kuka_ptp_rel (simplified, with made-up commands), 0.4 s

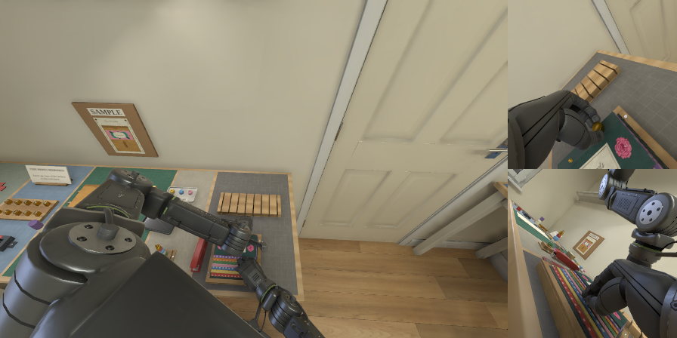R joints 11 9 -75 78 -22 7 35, 271 205 39, 17 63 -76, 20 73 65, 0, tips 11 35 102, 19 38 104, 3 41 105, -11 40 102, -23 40 92. L joints 37 56 -92 118 2 -76 110, 376 237 60, 0 0 -100, -91 -42 0, 12, tips 12 -26 104, 20 -51 105, 5 -50 105, -8 -36 47, -18 -35 43. Torso joints 868. Base. Head 33 46. Camera 119 45 739, 58 38 -72, 54 -84 0

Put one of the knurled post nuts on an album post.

R: SET_thumb({thumb_x -1.0, thumb_y -3.8, thumb_z 1.0})
R: SET_index({index_x 0.9, index_y 1.3, index_z 0.1})
L: PTP_REL {A1 -0.50, A2 -0.45, A3 -0.08, A4 -1.06, A5 -0.53, A6 0.61, A7 0.31}
L: GRIP(0.0)
